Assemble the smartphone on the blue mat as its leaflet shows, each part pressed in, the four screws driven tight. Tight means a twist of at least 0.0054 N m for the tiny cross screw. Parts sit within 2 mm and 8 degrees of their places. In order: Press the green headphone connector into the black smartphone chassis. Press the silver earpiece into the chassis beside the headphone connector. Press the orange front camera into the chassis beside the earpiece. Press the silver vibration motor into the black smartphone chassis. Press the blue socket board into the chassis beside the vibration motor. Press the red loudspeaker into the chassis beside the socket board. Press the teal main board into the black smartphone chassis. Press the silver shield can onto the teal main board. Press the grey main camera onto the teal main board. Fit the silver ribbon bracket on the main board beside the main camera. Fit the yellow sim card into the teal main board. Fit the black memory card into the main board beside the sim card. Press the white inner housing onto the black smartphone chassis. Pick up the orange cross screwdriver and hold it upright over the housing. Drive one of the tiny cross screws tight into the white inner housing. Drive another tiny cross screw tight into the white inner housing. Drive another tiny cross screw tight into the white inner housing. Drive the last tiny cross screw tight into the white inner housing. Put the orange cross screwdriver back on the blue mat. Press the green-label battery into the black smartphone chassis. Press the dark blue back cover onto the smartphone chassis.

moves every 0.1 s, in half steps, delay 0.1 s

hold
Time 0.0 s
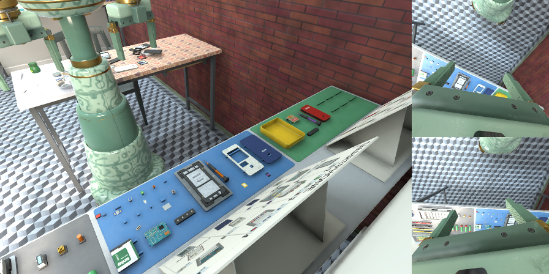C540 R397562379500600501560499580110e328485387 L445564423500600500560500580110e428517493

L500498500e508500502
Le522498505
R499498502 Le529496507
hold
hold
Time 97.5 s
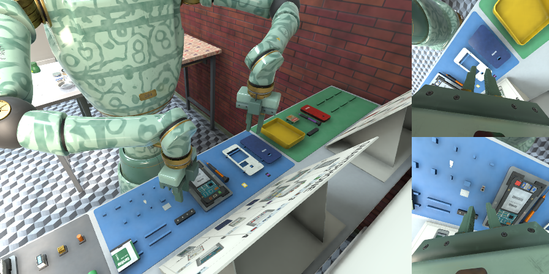C540 R478631347500600499541501591026e407562336 L531614392500600500592500460020e558542457

R467500486502564501500
R472506487502548501500
R478512491500530500500
R485518495500514500500
R492520498
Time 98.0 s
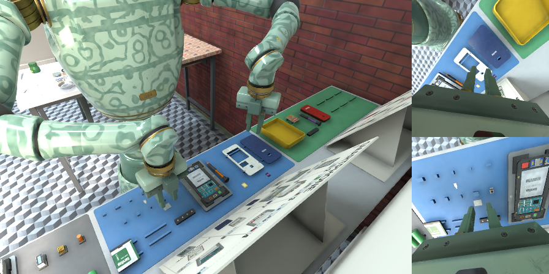C540 R469632343500600500580500561026e399562334 L531614392500600500592500460020e558542457

R498514499
R500506500500500500500
hold
hold
hold
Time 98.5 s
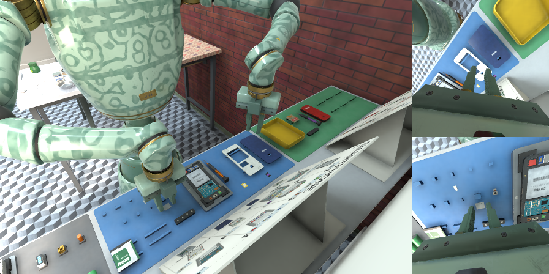C540 R469636342500600500581500559026e398564334 L531614392500600500592500460020e558542457

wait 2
R500502500
R500506500
R499508502
R499506502
R499506502
R499506502
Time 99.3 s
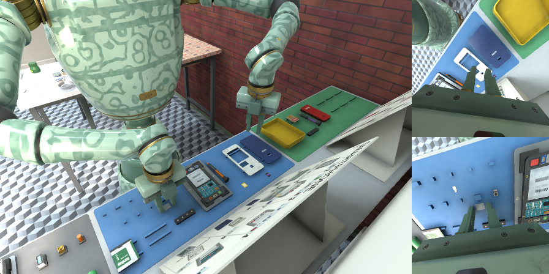C540 R469637342500600500581500559026e398565335 L531614392500600500592500460020e558542457

R500504500
R500504500
hold
R500500500
hold
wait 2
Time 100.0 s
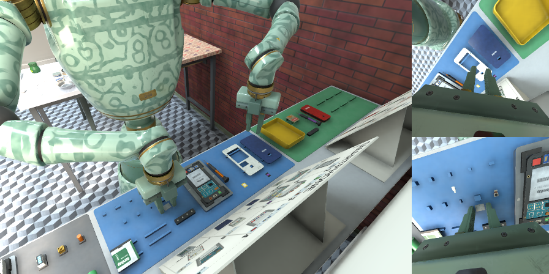C540 R469638342500600500581500559026e399565335 L531614392500600500592500460020e558542457

hold
hold
R498500501500500500493
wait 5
R501480502
R505464504
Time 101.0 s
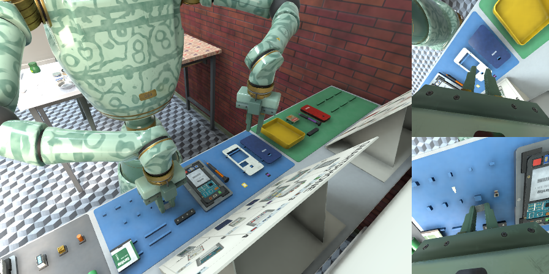C540 R468638342500600500581500559020e398565335 L531614392500600500592500460020e558542457

R525464514
R548476527
R568488538
R579496543
R577498542
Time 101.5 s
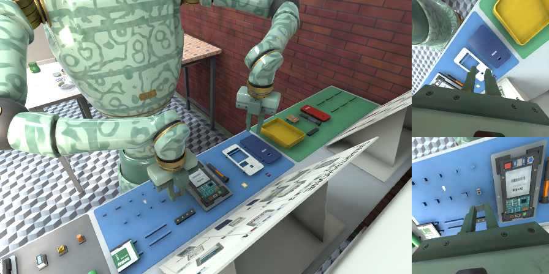C540 R478631348500600500581500559020e407563336 L531614392500600500592500460020e558542457

R571498541498500499500
R562498536
R550500528
R532504518
R516510509
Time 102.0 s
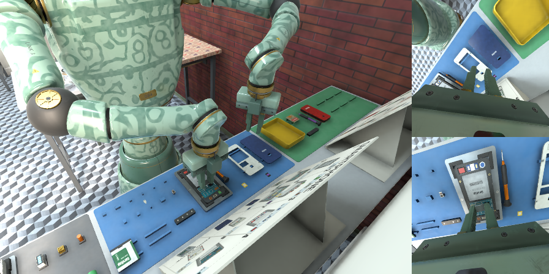C540 R496632357499600500581501559020e426563346 L531614392500600500592500460020e558542457

R505508504
hold
R500500500
R500500500
hold
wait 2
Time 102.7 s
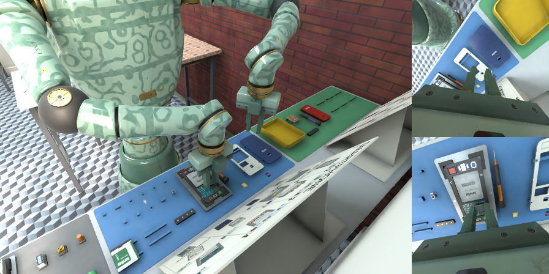C540 R498633359500600500581500559020e428564348 L531614392500600500592500460020e558542457

R499502502
R499504502
R501504502
R499504502
R499504502
hold
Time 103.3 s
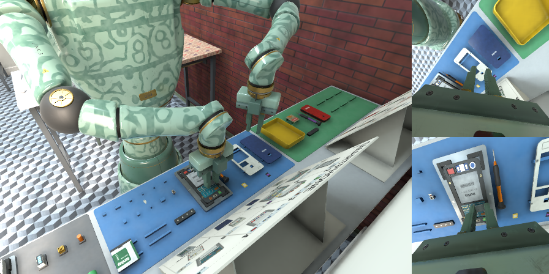C540 R498634359500600500581500559020e428564348 L531614392500600500592500460020e558542457

hold
hold
hold
R498500499
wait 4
R500500500500500500505
hold
hold
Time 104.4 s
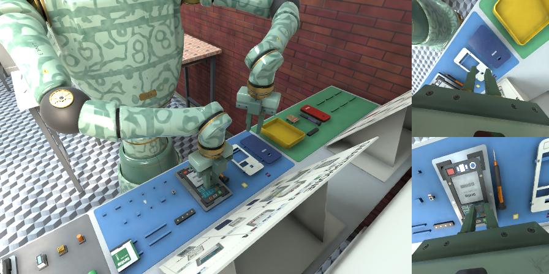C540 R498635359500600500581500559020e428564349 L531614392500600500592500460020e558542457

hold
R499496502
R499494502
R499494502500500500475
R499496502
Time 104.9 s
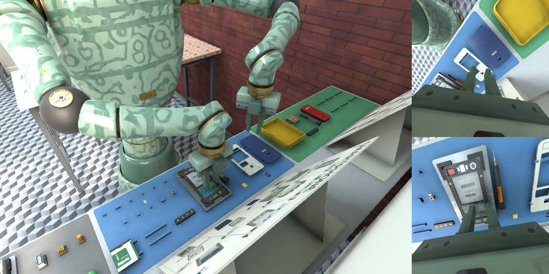C540 R498634359500600500581500559025e428564348 L531614392500600500592500460020e558542457

hold
R499502502
R499504502
R498506501
R498504499
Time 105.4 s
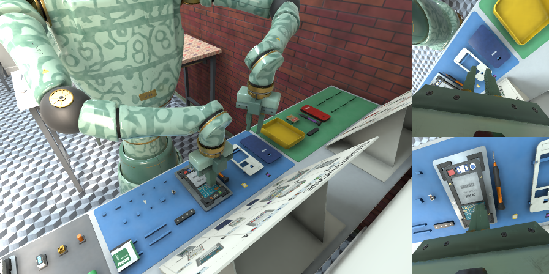C540 R498634359500600500581500559000e428564348 L531614392500600500592500460020e558542457

R500504500
R500504500
hold
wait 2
R492486500
R482474497500500500514
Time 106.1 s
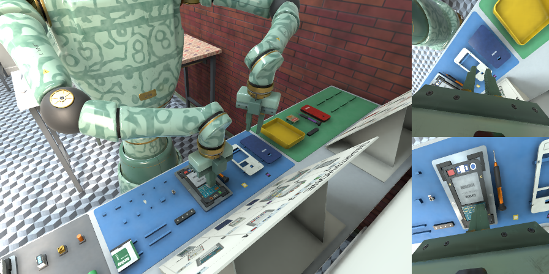C540 R498635359500600500581500559000e428565349 L530614392500600500592500460020e558542457

R457478489
R434490484
R420498482
R418500481
R427502484502498501500
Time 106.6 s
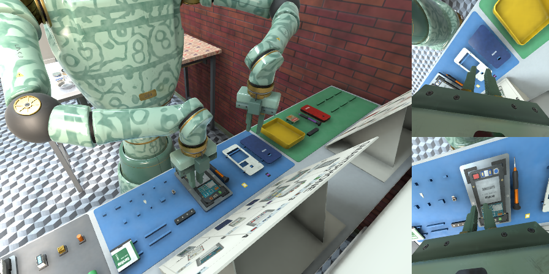C540 R485631356500600500581500559014e416563340 L531614392500600500592500460020e558542457

R441504488
R462508493
R483512495499500502500
R494512498
hold
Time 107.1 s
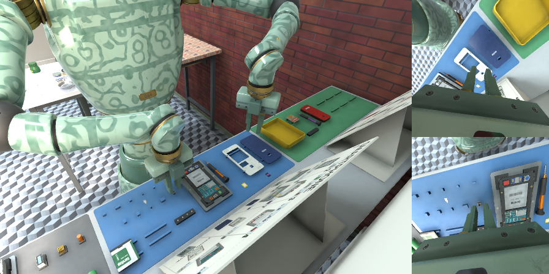C540 R473633353500600500580500560014e403564336 L530614392500600500592500460020e558542457

hold
hold
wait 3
R498506499
R498510499500502500500
R499510502
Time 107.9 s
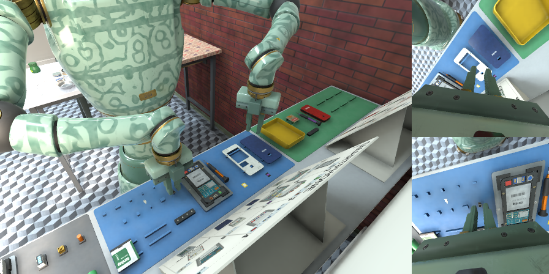C540 R472634353500600500580500560014e403564336 L531614392500600500592500460020e558542457

R499508502
R500506500
R500506500
hold
hold
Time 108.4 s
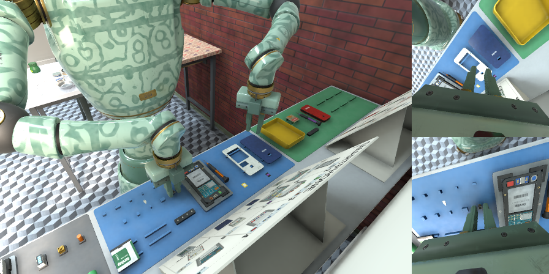C540 R472636353500600500581500559014e403566337 L531614392500600500592500460020e558542457

R500500500500500500495
hold
hold
R498498501500500500497
hold
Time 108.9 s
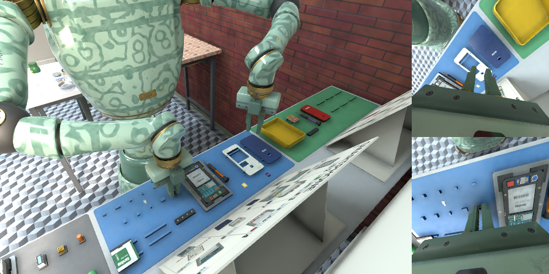C540 R472637353500600500581500559008e403566337 L531614392500600500592500460020e558542457

hold
R500500500
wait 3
R504480501
R515464500
R540470500
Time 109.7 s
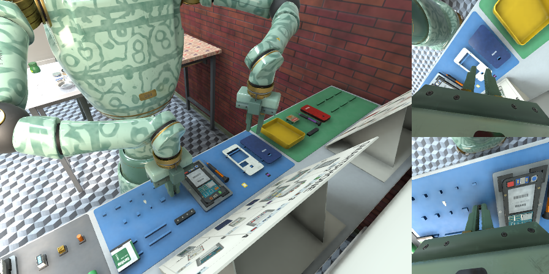C540 R472635353500600500581500559007e403565336 L531614392500600500592500460020e558542457

R565488501
R579496501
R583498502
R573498501
R558498501
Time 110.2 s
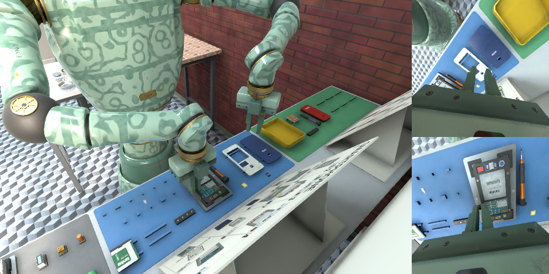C540 R489632353499600500581500559007e419563342 L531614392500600500592500460020e558542457

R537504501
R519510500
R506510500
hold
R500500500
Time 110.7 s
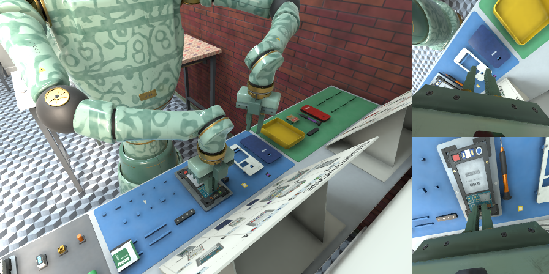C540 R498633353499600500581500559007e428563347 L531614392500600500592500460020e558542457

R500500500
hold
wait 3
R500502500
R500504500
R500504500
